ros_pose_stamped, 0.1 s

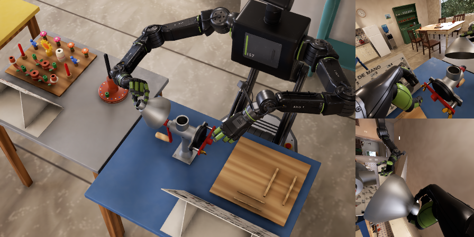R 602 -289 1103, 79 60 -14, -29 57 77, 18, tips 16 25 124, 17 72 125, 6 45 63, -10 43 56, -22 42 51. L 565 36 1075, -1 -41 -91, -94 31 -12, 34, tips 15 -22 124, 24 -71 125, 6 -71 125, -10 -40 66, -21 -39 60. Base. Camera 1481 426 2475, -51 -32 -80, -49 87 -3
right_pose: {position: {x: 0.6020, y: -0.2893, z: 1.1034}, orientation: {x: 0.091, y: 0.750, z: 0.457, w: 0.469}}
right_gripper: {position: 0.0184}
right_thumb: {thumb_x: 0.0158, thumb_y: 0.0252, thumb_z: 0.1241}
right_index: {index_x: 0.0173, index_y: 0.0721, index_z: 0.1253}
right_middle: {middle_x: 0.0061, middle_y: 0.0450, middle_z: 0.0626}
right_ring: {ring_x: -0.0101, ring_y: 0.0426, ring_z: 0.0556}
right_little: {little_x: -0.0219, little_y: 0.0418, little_z: 0.0506}
left_pose: {position: {x: 0.5653, y: 0.0359, z: 1.0751}, orientation: {x: 0.565, y: -0.798, z: 0.166, w: 0.124}}
left_gripper: {position: 0.0336}
left_thumb: {thumb_x: 0.0148, thumb_y: -0.0225, thumb_z: 0.1240}
left_index: {index_x: 0.0236, index_y: -0.0711, index_z: 0.1250}
left_middle: {middle_x: 0.0064, middle_y: -0.0710, middle_z: 0.1251}
left_ring: {ring_x: -0.0098, ring_y: -0.0402, ring_z: 0.0657}
left_little: {little_x: -0.0214, little_y: -0.0395, little_z: 0.0596}
base: {forward: 0.0000, left: 0.0000, turn_left: 0.000}

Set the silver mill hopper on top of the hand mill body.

right_pose: {position: {x: 0.5669, y: -0.2939, z: 1.1107}, orientation: {x: 0.178, y: 0.700, z: 0.557, w: 0.409}}
right_gripper: {position: 0.0032}
right_thumb: {thumb_x: 0.0190, thumb_y: 0.0526, thumb_z: 0.1149}
right_index: {index_x: 0.0193, index_y: 0.0445, index_z: 0.1162}
right_middle: {middle_x: 0.0061, middle_y: 0.0447, middle_z: 0.0633}
right_ring: {ring_x: -0.0102, ring_y: 0.0428, ring_z: 0.0554}
right_little: {little_x: -0.0213, little_y: 0.0413, little_z: 0.0513}
left_pose: {position: {x: 0.5652, y: 0.0360, z: 1.0751}, orientation: {x: 0.565, y: -0.798, z: 0.166, w: 0.124}}
left_gripper: {position: 0.0337}
left_thumb: {thumb_x: 0.0149, thumb_y: -0.0229, thumb_z: 0.1238}
left_middle: {middle_x: 0.0064, middle_y: -0.0709, middle_z: 0.1251}
left_little: {little_x: -0.0210, little_y: -0.0395, little_z: 0.0593}
base: {forward: -0.0002, left: -0.0001, turn_left: 0.000}
